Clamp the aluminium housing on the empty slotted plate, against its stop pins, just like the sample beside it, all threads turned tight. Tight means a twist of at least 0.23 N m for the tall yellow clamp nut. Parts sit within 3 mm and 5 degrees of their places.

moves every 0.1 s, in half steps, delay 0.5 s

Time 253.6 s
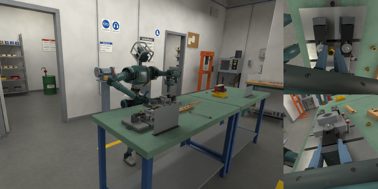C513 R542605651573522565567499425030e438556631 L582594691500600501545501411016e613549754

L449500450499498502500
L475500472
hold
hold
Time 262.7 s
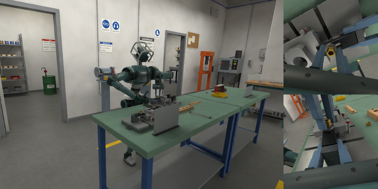C513 R541605651573521565567499425030e438556631 L550600659500600500401500483026e587548724

L500500500500398500500
L500500500500414500500
L500500500500450500500
L500500500500482500500
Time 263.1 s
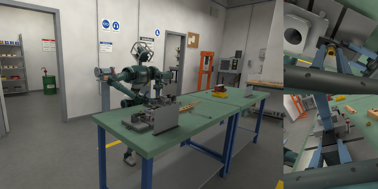C513 R541605651573522565567499425030e438556631 L550600659500600500446500416026e586549724

hold
L500500500500500500474
hold
hold
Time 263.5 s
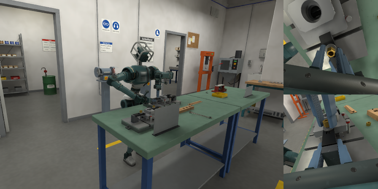C513 R541605651573522565567499425030e438556631 L550600659500600500515500401026e586549724

hold
L500500500500506500500
L500500500500536500500
L500500500500568500500
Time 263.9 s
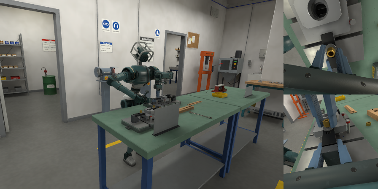C513 R541605651573522565567499425030e438556631 L550600659500600500523500403025e586549724

L500500500500594500500
L500500500500608500500
L500500500500614500500
L500500500500614500500
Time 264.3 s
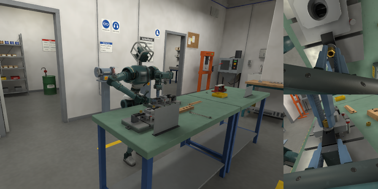C513 R541605651573522565567499425030e438556631 L550600659500600500523500403016e586549724

L500500500500614500500
L500500500500614500500
L500500500500614500500
L500500500502614501500
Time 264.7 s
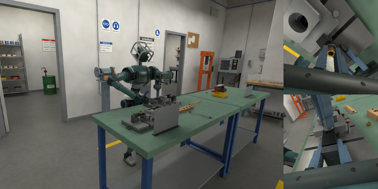C513 R541605651573521565567499425030e438556631 L550600659500600500460500408016e586549724

L502500501502616501500
L502500501500616500500
L501498503500614500500
L500498500501614498500
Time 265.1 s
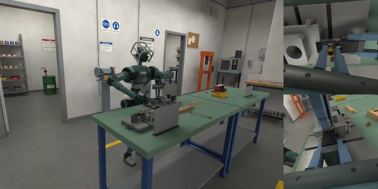C513 R541605651573521565567499425030e438556631 L550600659500600500405500468016e587549724

L502500501501616498500
L502500501501616498500
L502500501501614498500
L502500501501614498500
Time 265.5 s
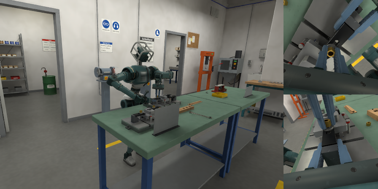C513 R541605651573522565567499425030e438556631 L550600659500600500413500549016e587548725

L502500501501614498500
L502500501501616498500
L502498501501614498500
L500498500501616498500
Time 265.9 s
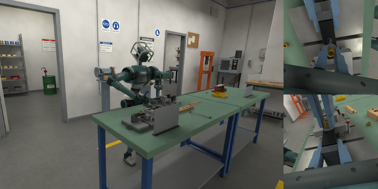C513 R541605651573522565567499425030e438556631 L549600659500600500478500598016e587548725

L500498500501614498500
L500498500500612500500
L500498500500604500500
L500498500500588500500
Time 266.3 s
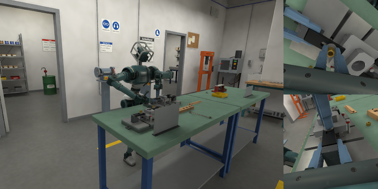C513 R541605651573522565567499425030e438556631 L549600659500600500557500582016e587548725

L500498500500554500500
hold
hold
hold
